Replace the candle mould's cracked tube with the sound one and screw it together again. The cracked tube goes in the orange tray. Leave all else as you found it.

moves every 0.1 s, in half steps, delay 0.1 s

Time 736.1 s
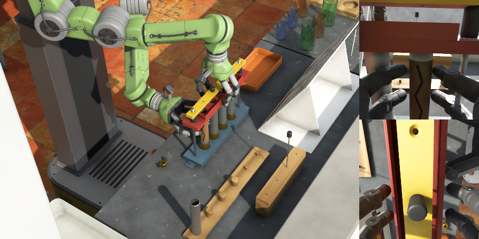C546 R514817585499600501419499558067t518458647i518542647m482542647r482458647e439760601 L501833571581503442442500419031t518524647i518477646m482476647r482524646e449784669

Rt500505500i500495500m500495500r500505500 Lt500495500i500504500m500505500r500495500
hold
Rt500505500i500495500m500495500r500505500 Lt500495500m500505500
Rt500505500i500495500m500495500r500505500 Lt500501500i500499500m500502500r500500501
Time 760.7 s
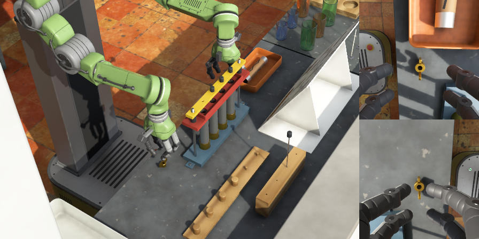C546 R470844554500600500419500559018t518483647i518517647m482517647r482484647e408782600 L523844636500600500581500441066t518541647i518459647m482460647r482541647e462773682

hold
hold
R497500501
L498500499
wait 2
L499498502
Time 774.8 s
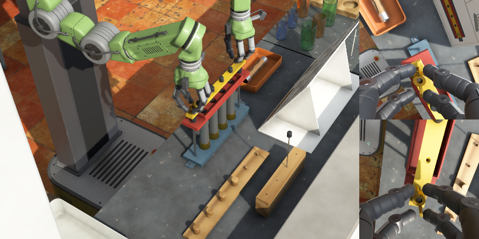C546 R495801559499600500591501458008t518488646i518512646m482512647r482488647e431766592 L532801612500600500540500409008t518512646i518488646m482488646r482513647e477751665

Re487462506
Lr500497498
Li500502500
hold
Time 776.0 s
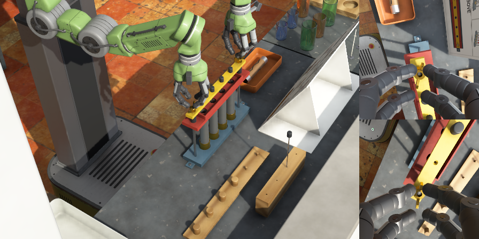C546 R495796559500600500600500500007t518489646i518512646m482511647r482488647e430760592 L533796612500600500574500433007t518512646i518489646m482488646r482510646e478752664

R499498502500384500500 L497498501500384500500
R498498503500384500500e499490502 L499498502500384500500r500501500e505512496
R496498502500384500500e504498498 L499498502500384500500e504500498
R497498501500386500500e504504498 L499500502500384500500e501496498
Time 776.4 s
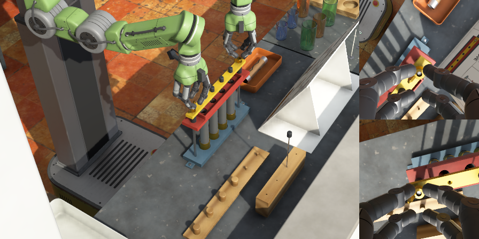C546 R495796559500600500567500574008t518488646i518512646m482512646r482488647e429757593 L533796612499600500599501510008t518512646i518488646m482488646r482511646e479756663

R497498501500386500500 L497500501500386500500
R499500502499384502500e500494500 L497500501500386500500e502502497
R499500502499384502500e503500499 L499498502500384500500e502496497
R499498502500384500500e506504497 L498498503502384501500e503496499
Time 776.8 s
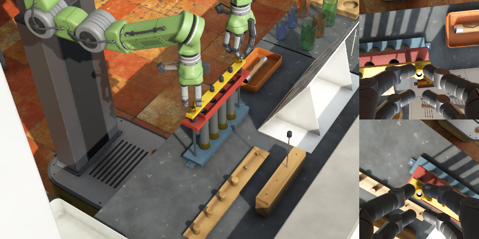C546 R495797559500600500491500600008t518488646i518512646m482512646r482488647e429756593 L533796612500600500560500580008t518512646i518488646m482488646r482512646e479756663

R497498501500384500500 L498498503500384500500e504502498
R497498501500384500500e498492499 L497498501500384500500e501500498
R499498502500386500500e501500498 L497500501500386500500e501500498
R497514501500418500500 L497514501500418500500
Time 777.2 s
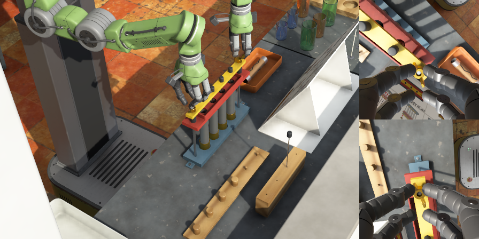C546 R495796559500600500420500560008t518488646i518512646m482512646r482488647e429756593 L533796612500600500481500598008t518512646i518488646m482488646r482512646e479755663

R497530501500462500500 L499530502500462500500
R497530501500524500500 L499530502500524500500
R499514502500578500500 L499514502500578500500
R499500502498608499500 L499500502498608499500
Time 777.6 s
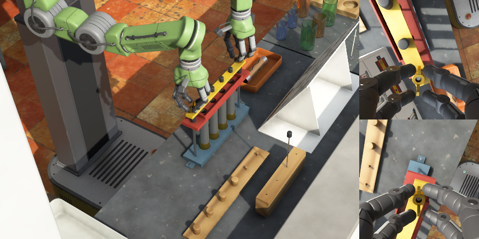C546 R495801559499600500406500535008t518488646i518512646m482512646r482488647e429759593 L532801612499600500453499588008t518512646i518488646m482488646r482512646e479759663

R498498503498614499500 L496498502498614499500
R499498502500616500500 L497500501500616500500r500499500
R499500502501616498500 L497500501500616500500i500502500
R497500501500616500500 L499498502500616500500r500498500
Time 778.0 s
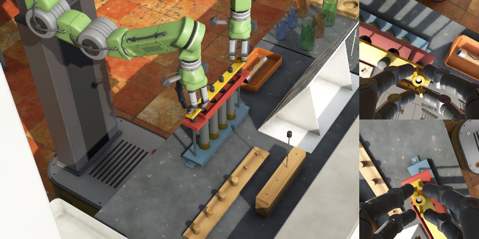C546 R495801559500600500459500591009t518487647i518512646m482513647r482488647e430764592 L532801612500600500531500595010t518512646i518486647m482488646r482513647e478755664

R497500501500616500500m500498500 L499498502500616500500i500503499
R499498502500616500500t500502500 L499498502500616500500
R499498502500616500500m500497499 L497500501500616500500i500504499r500497499e500492500
R499498502500616500500 L499500502500616500500
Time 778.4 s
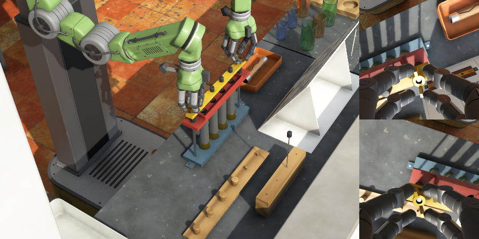C546 R495802559500600500540500592009t518487647i518512646m482513647r482488647e431767592 L533801612499600500591500541009t518512646i518486647m482488646r482513647e478751664

R497500501500616500500t500502499 L499498502498616499500i500504499e503502499
R497500501498616499500t500502499m500497499 L499498502498616499500r500497499
R499500502498616499500 L497500501500616500500r500497499e503504499
R499498502500616500500m500497499 L497498501500616500500r500497499
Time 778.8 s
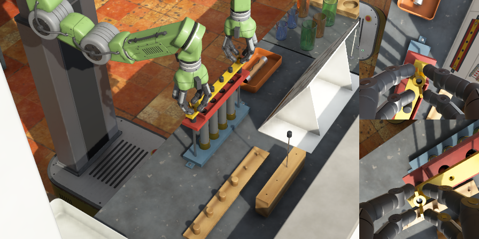C546 R495802559500600500595500532008t518488647i518512646m482513647r482488647e431767592 L533802612500600500592500460008t518512646i518487647m482488646r482513647e477751665

R499498502501614498500e504494498 L497498501500616500500e504502498
R497498501500582500500 L499498502500582500500r500497499
R497498501500538500500t500502499 L499500502500538500500
Li500502499
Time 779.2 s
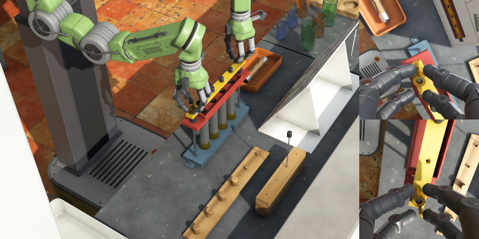C546 R495802559500600500591500459008t518488647i518512646m482512647r482488647e431767592 L533802612500600500540500408007t518512646i518488647m482488646r482512647e478751665

hold
R497498501498500499500 L497498501
R497484501 L497484501
R497466501 L497466501e505494496
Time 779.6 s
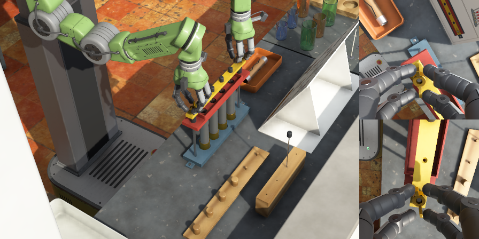C546 R495802559500600500589500455008t518488646i518512646m482512647r482488647e431767592 L533802612500600500537500407007t518512646i518489646m482488646r482512647e478751665

R499464502500466500500e503478499 L499466502500468500500e507502495
R498482503500422500500t500500501m500501500e503488499 L498482503500422500500i500499500r500501500e507512495
R498498503502392501500 L496496502500392500500e505516496
R500498500502386501500t500499500 L497498501500384500500
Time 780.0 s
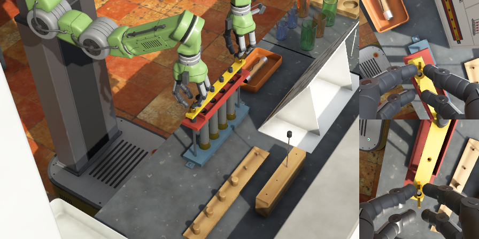C546 R495797559500600499598499479007t518489646i518512646m482510646r482488647e431763592 L532796612500600500559500419006t518512646i518490646m482488646r482510646e478751664

R498498499500384500500 L500500500500384500500
R497500501500384500500t500499500 L499500502500384500500
R498498503500386500500 L497498501500386500500
R499498502500386500500 L497498501500386500500
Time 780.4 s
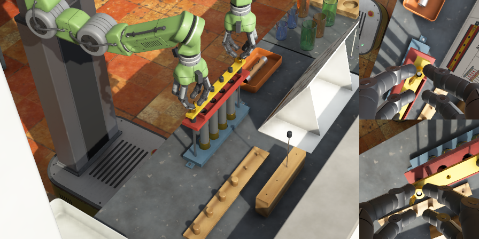C546 R495797559500600500581500558008t518488646i518512646m482512646r482488647e430759592 L533797612500600500599500489007t518512646i518489646m482488646r482511646e479756663

R497498501498384499500 L499500502500384500500
R497500501500384500500 L499500502500384500500
R499498502500384500500 L499498502500384500500
R499498502500384500500 L497498501500384500500
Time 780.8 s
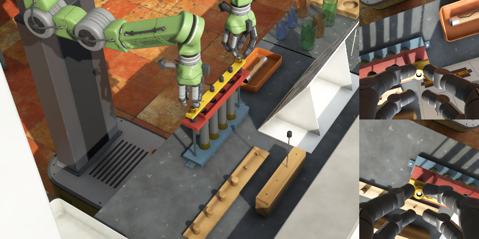C546 R495797559500600500512500599008t518488647i518512646m482512646r482488647e428754593 L533797612500600500575500566007t518512646i518489646m482488646r482511646e480760662

R497498501500384500500 L497498501500384500500
R496498502500384500500e500496500 L499498502500386500500
R498498503500386500500 L499498502500386500500
R499500502498386499500e503502499 L499500502500386500500
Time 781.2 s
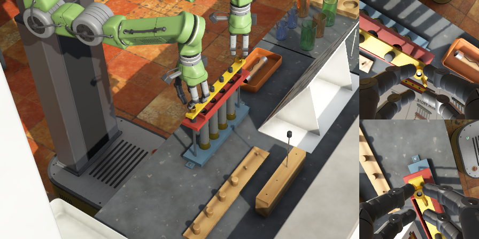C546 R495796559500600500434500575008t518488647i518512646m482512646r482488647e428751593 L533796612500600500502500600007t518512646i518489646m482488646r482511646e480762662

R499512502498416499500 L497512501500416500500
R497532501 L496530502
R497530501500524500500 L496530502499524502500
R497514501500578500500 L499516502500578500500
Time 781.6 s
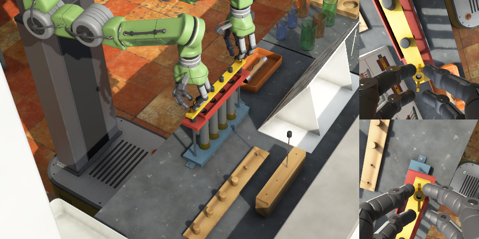C546 R495800559500600499404500527008t518488647i518512646m482512646r482488647e427753594 L532799612500600500447500585007t518512646i518489646m482488646r482511646e480764662

R497500501500608500500 L499502502498608499500
R499498502500616500500e506516497 L499498502498616499500
R499500502500616500500m500499500 L499498502500616500500i500501500
R499500502498616499500 L497498501500616500500r500499500
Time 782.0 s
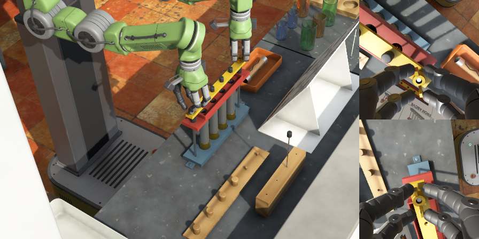C546 R495802559500600500441500581009t518487647i518512646m482513647r482488647e428757593 L532801612500600500510500599009t518512646i518487647m482488646r482513647e480763663

R499500502498616499500t500502499m500498500 L497500501500616500500
R499498502500616500500 L497500501500616500500
R497498501501616498500m500497499 L499500502500614500500
R497500501501616498500 L499498502500614500500i500502499
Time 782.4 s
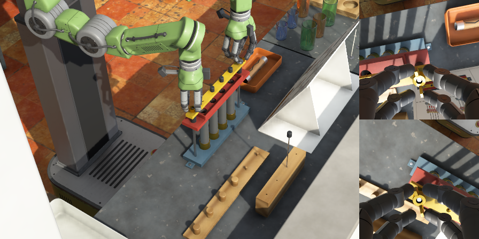C546 R495802559500600499520501598009t518487647i518512646m482513647r482488647e429762593 L532802612500600500581500559009t518512646i518487647m482488646r482513647e479759663

R499500502500616500500t500502499m500497499 L499498502498616499500r500497499
R499498502500616500500t500502499 L497498501498616499500i500503499
R499498502500616500500t500502499m500497499 L496498502500616500500
R497498501500616500500t500503499 L497498501500616500500r500497499
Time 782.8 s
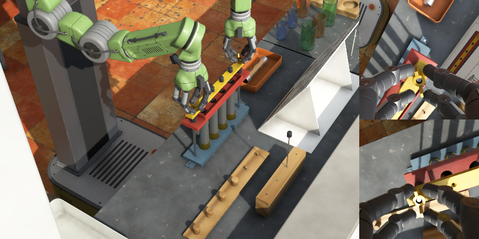C546 R495802559500600500586500551009t518487647i518512646m482513647r482488647e430766592 L533802612500600500598500481009t518512646i518487647m482488646r482513647e478755664

R497498501500614500500m500497499 L499498502500616500500i500503500
R497498501500614500500 L499498502498614499500r500496499e500494500
R499498502498582499500 L497498501498582499500
R499498502498538499500 L497500501500538500500i500503499
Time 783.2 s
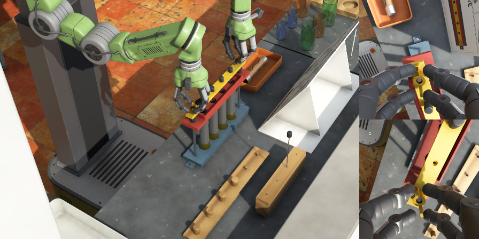C546 R495802559500600500596500471008t519488646i518512646m482512647r482488647e431767592 L533802612500600500552500414008t518512646i518488647m482488646r482513647e478752665

hold
Rt500502500
hold
L498498503
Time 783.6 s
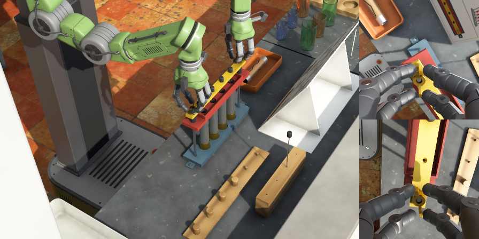C546 R495802559500600499589500455008t519488646i518512646m482511647r482488647e431767592 L532802612499600500537500407007t518512646i518488647m482488646r482512647e478752665

R497484501503500499500 L498484503i500502499
R497466501t500501499m500499499 L499466502e505496496
R497466501502468501500 L499466502500468500500
R497484501500422500500t500499500m500501500 L499482502500422500500i500499500r500500499
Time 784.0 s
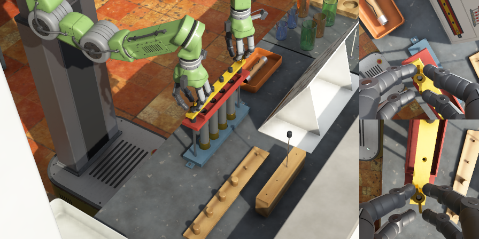C546 R495799559500600500589500455007t519489646i518512646m482511646r482488647e431764592 L533799612499600500537500407006t518512646i518490646m482488646r482511646e478751664

R497498501500392500500 L499498502500394500500r500502500
R500498500501386498500e500492500 L499500502500386500500i500498500e505516496
R499498502501384498500m500501501 L499500502500384500500
R497500501500384500500 L499498502500384500500
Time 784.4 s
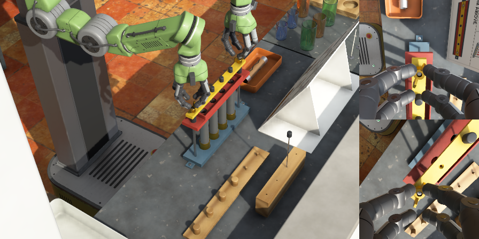C546 R495797559500600501598500520007t519489646i518512646m482511646r482488647e430760592 L533797612500600500586500449007t518512646i518489646m482488646r482511646e479754664

R498498503500384500500e500490500 L497498501500384500500e505506496
R499498502498384499500e503500499 L497498501502384501500e502496497
R499498502499384497500e503506499 L497500501502384501500e502498497
R497500501501384498500e501506498 L497498501500384500500e504502498
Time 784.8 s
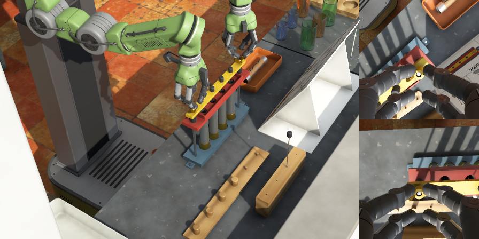C546 R495797559500600500551500586008t519489646i518512646m482512647r482488647e430758592 L533797612500600500595500530008t518512646i518488646m482488646r482512646e479756663

R497498501500384500500e502504497 L499498502500384500500e501500498
R497496501500384500500e504500498 L499498502500384500500e503500499
R499498502500384500500e504502498 L499498502500386500500e501498498
R499498502500386500500 L499498502500386500500e501500498
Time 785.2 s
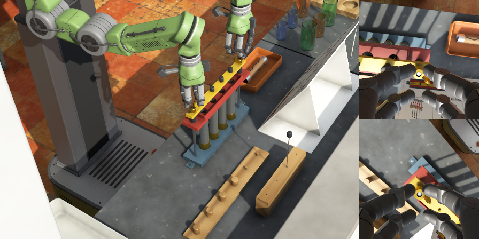C546 R495797559500600501470499595008t518489646i518512646m482512647r482488647e430759592 L533797612500600500542500591008t518512646i518488646m482488646r482512646e479756663

R499498502498384499500e500490500 L499498502500384500500e501502498
R498500503501386498500e499498502 L499500502500384500500e501502498
R496516502501418498500 L496514502500416500500
R497530501500462500500 L497530501
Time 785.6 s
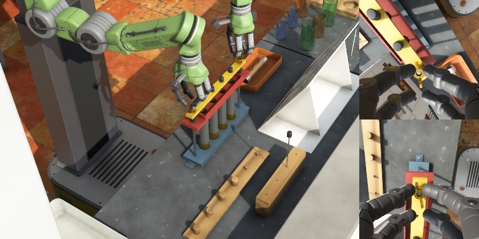C546 R495797559500600500410499543008t519489646i518512646m482512647r482488647e430758592 L533797612500600500461500592008t518512646i518488646m482488646r482512646e479756663

R497530501500524500500 L497530501500524500500
R500514500500578500500 L499514502500578500500
R499500502498608499500 L499502502500608500500
R497498501500614500500 L496500502500616500500
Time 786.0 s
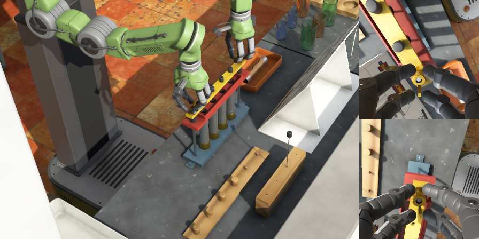C546 R495802559500600501414499550008t518488647i518512646m482513647r482488647e429762592 L533802612500600500469500595008t518512646i518487646m482488646r482512646e479758664

R496498502500616500500m500498499 L496500502500616500500
R499498502499616502500 L499498502498616499500i500502500r500499500
R499500502499616502500 L499498502500616500500i500503500
R499500502500616500500m500497499 L499498502500616500500
